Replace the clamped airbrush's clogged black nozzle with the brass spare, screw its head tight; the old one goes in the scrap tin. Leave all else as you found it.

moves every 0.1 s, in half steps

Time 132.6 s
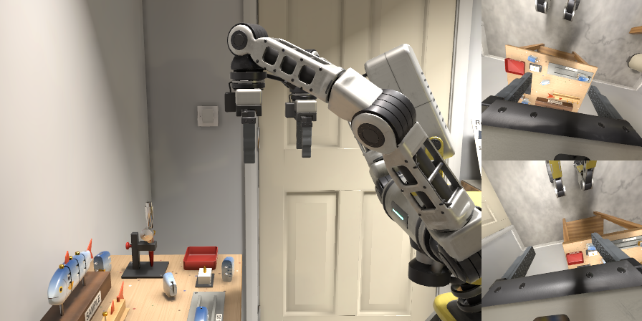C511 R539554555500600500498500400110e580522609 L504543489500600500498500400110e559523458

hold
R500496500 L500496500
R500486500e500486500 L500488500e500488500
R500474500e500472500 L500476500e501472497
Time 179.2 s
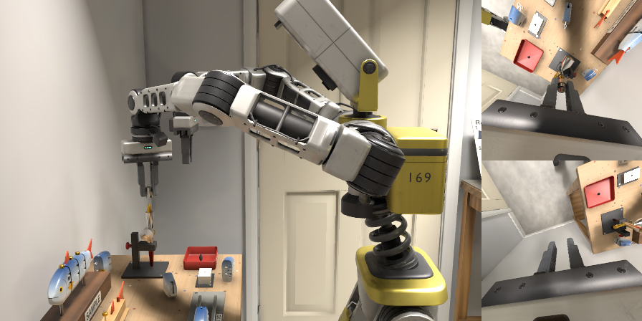C511 R464566591499600499488499401022e527512629 L446575537500600499405500469017e490515482

R512496535 L497534506
R506498515 L500526498
L500520498
R500500500 L500512498
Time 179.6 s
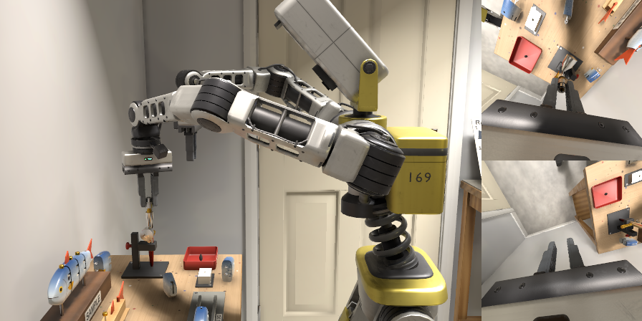C511 R466566598500600500488500401022e530512631 L445582539500600500405500468017e489518482

hold
hold
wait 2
L500502500
L500504500
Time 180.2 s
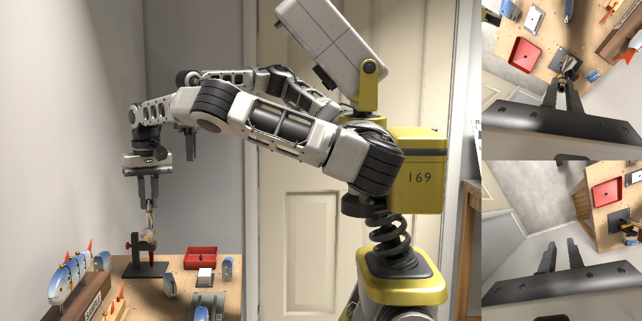C511 R466566598500600500488500401022e530512631 L445583539500600500405499469017e489518482

hold
L500502500
L500502500
hold
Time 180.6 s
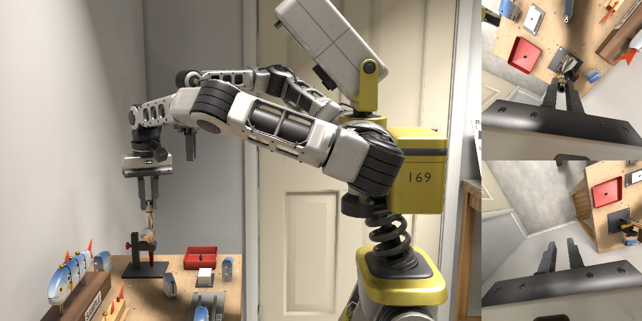C511 R466566598500600500488500401022e530512631 L445584539500600500405499468017e489519482

L500502500
hold
hold
hold
L500500500
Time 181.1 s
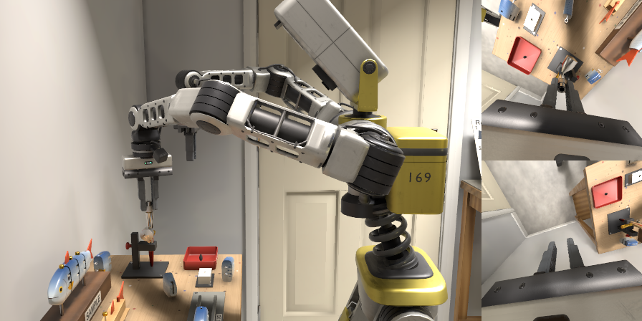C511 R466566598500600500488500401022e530512631 L445584538500600500405500468017e489519482

L500502500500508500500
L500502500500548500500
L500502500500592500500
L500502500500612500500
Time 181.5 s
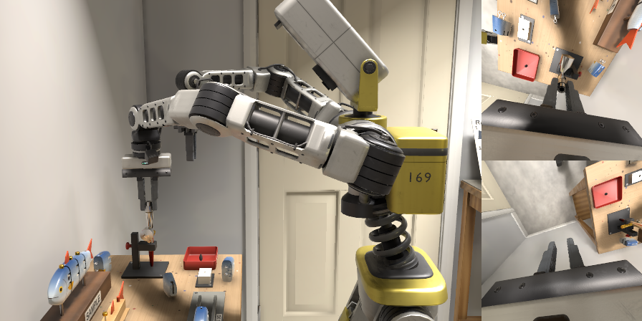C511 R466566598500600500488500401022e530512631 L445584539500600500400500503017e488520482

L500502500500616500500
L500502500500618500500
L498502500500618500500
L498502500500618500500
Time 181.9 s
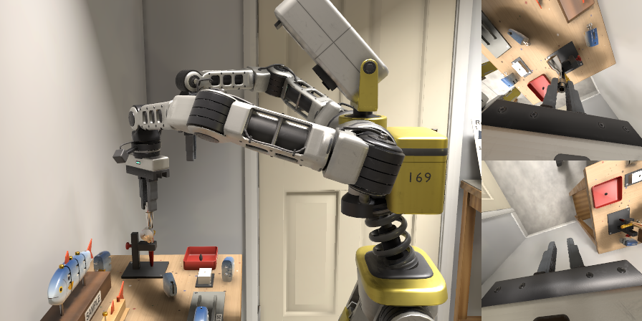C511 R466566598500600500488500401022e530512631 L445584538500600500430500571017e487523480

L498502500500618500500
L498502500500618500500
L498502500500618500500
L498502500500618500500
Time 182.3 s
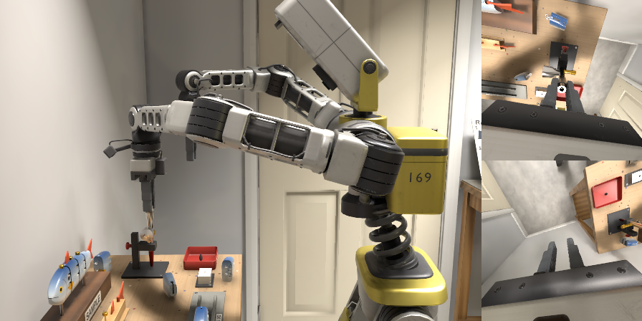C511 R466566597500600500488500401022e530512631 L445584538500600500510500599017e486526479

L498502500500618500500
L498502500500618500500
L498502502500618500500
L498502502500618500500e500504500
